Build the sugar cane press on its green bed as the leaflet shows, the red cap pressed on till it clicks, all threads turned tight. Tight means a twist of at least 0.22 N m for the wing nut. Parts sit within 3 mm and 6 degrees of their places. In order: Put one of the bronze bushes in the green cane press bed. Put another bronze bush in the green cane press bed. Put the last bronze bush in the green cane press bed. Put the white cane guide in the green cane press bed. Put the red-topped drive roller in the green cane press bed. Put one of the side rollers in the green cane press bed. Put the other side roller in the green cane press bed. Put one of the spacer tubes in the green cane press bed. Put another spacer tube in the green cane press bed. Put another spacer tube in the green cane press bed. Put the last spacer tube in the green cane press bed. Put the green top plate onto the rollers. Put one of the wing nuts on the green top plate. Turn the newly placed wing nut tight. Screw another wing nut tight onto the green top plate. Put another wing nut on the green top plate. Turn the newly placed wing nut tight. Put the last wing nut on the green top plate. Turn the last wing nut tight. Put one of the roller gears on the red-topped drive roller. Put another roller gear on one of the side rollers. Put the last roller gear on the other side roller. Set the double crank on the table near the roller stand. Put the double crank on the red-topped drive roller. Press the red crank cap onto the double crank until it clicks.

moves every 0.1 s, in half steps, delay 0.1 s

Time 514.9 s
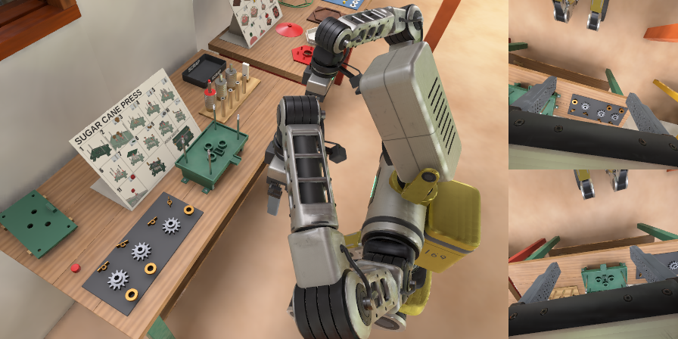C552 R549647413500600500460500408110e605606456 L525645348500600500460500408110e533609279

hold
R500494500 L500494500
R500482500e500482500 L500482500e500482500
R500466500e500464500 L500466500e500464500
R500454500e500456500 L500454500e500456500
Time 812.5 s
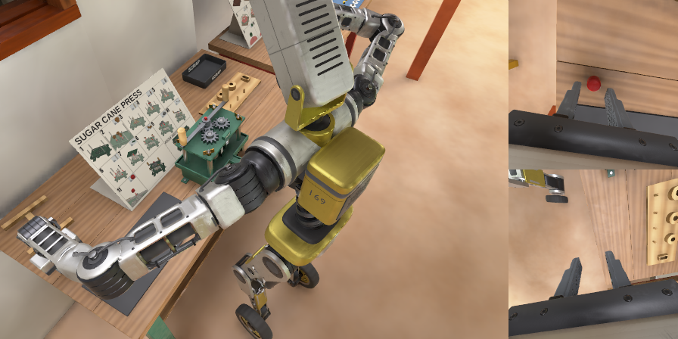C552 R542670492500600500412500547038e613631493 L382737338500600500552500585038e441655306

hold
hold
hold
L500514500
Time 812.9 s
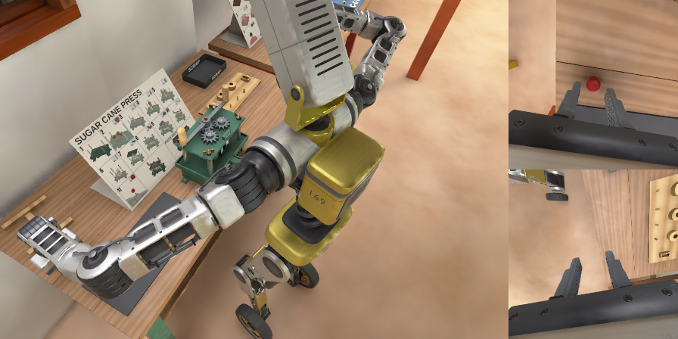C552 R544671493500600500412500547038e615632492 L382737338500600500552500585038e441655306

L497526501
L497528501
L500522500
L500512500
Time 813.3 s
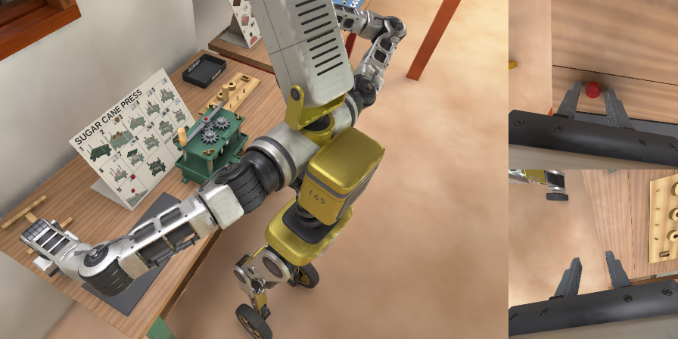C552 R544671493500600500412500547038e614632492 L382742339500600500552500585038e440657308

hold
L500500500
L500500500498502499462
hold
L500500500500500500500
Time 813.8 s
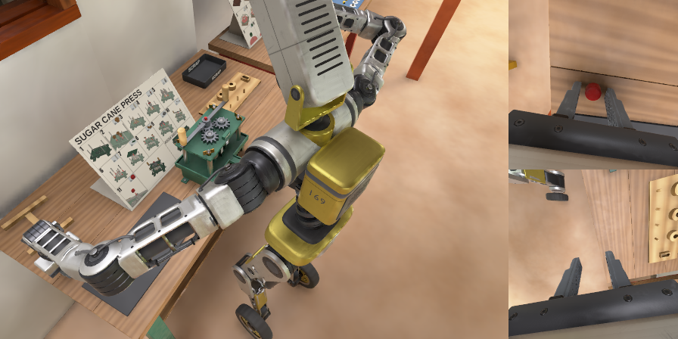C552 R544671493500600500412500547038e614632492 L382743339500600500552500585026e440658309

hold
L502496501
L504478506
L509458511
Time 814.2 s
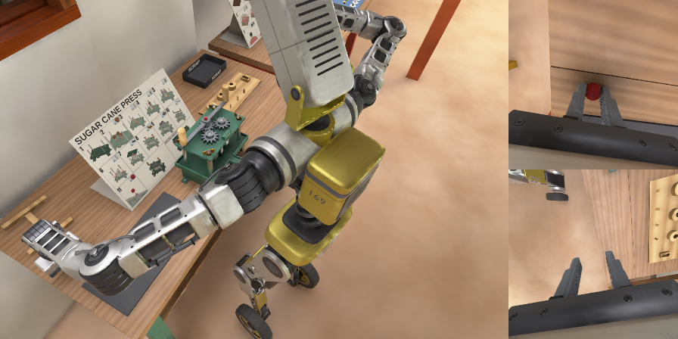C552 R544671493500600500412500547038e614632492 L382743339500600500552500585023e440658308

L526446531
L543442554
L554440566
L558438567
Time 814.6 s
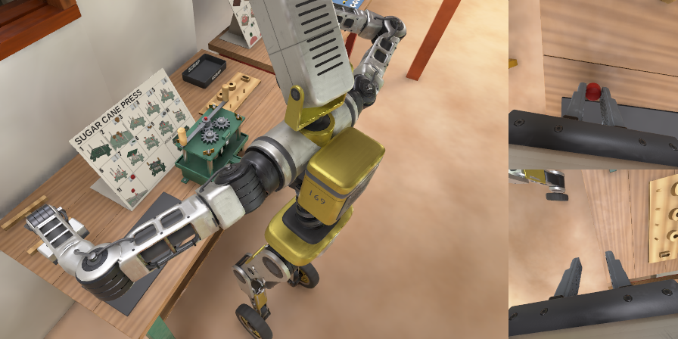C552 R544671493500600500412500547038e614632492 L388732346500600500553500585023e442653304

L558438567
L557438571
L557438571
L557438571
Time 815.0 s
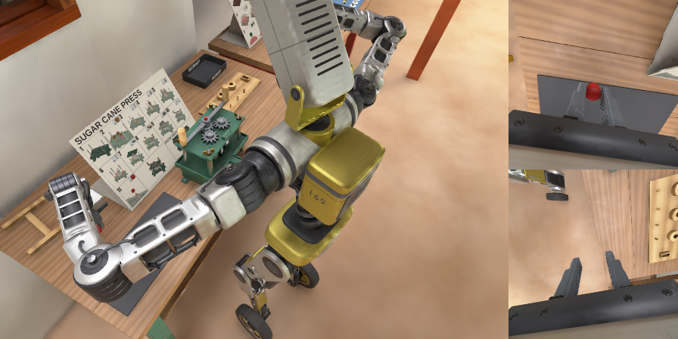C552 R544671493500600500412500547038e614632492 L400718361500600500552500585023e442650303

L557440569e484500522
L557440569e479500533
L557440569
L557440569
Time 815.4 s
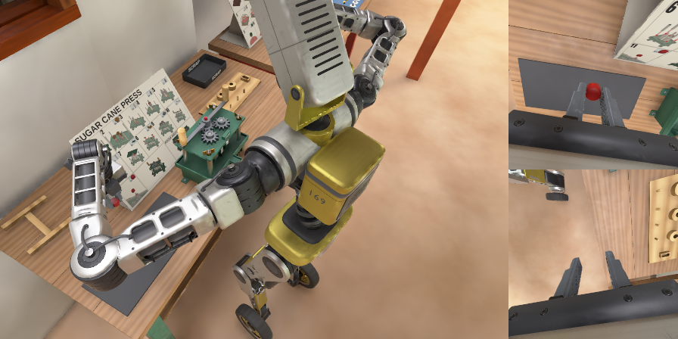C552 R544671493500600500412500547038e614632492 L413704376500600500552500585023e438650309

L557438569
L557438571
L557440571
L557440569e475474576
